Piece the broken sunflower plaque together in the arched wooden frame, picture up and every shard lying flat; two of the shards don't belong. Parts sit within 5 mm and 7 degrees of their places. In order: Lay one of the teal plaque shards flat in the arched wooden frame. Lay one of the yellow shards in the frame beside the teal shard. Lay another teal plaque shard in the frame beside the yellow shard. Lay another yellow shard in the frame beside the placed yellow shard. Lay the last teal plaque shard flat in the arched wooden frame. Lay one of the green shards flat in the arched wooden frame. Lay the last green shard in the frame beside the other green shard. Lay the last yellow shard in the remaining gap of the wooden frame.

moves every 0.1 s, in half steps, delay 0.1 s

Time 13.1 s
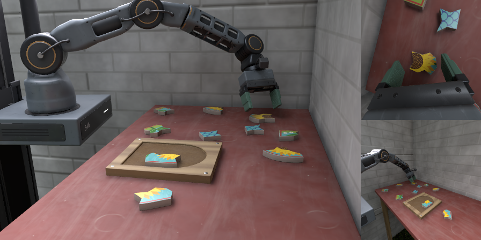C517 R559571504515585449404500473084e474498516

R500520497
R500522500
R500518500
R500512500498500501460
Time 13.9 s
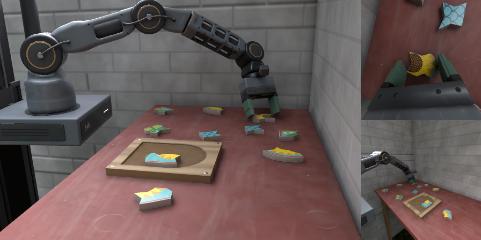C517 R560576504514584448404499473072e476502517

R500500500500500500490
R500500500500500500490
R500500500500500500490
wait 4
R500492500
R499480498
R492468493
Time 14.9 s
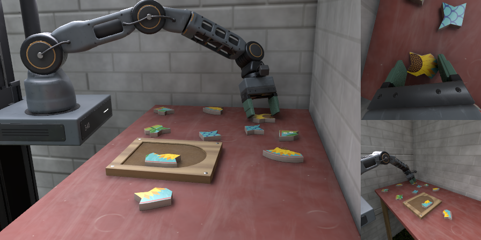C517 R560575504514584448404499473072e475500517

R482460484
R463460463500504500500
R445466442
R434478432501504502500
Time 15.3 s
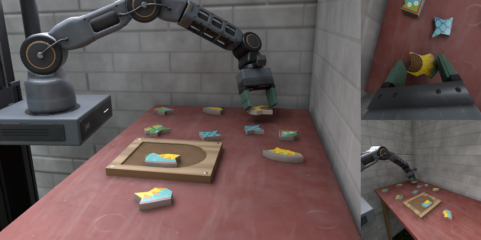C517 R554567498514584448403499474072e470487513

R431490427501506502500
R431498427500506500500
R428500427500504500500
R428498427500504500500
